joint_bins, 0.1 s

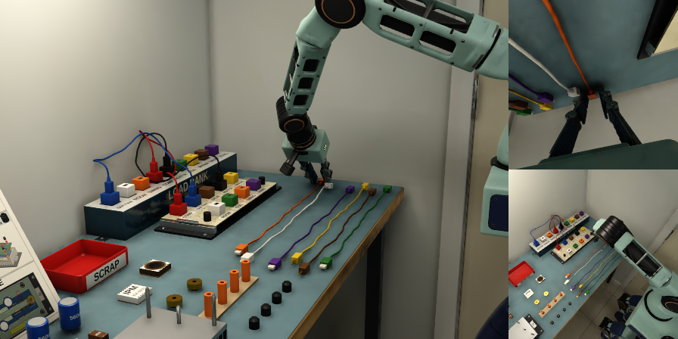R joints -12 63 -36 95 -32 26 -66, 533 -325 24, 1 -71 -71, 100 0 1, 26. Torso joints 378. Base. Camera 20 1166 479, 41 -87 -27, -91 -42 -1

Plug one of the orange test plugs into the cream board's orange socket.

128 128 128 128 128 128 128 0 128 128 128 128
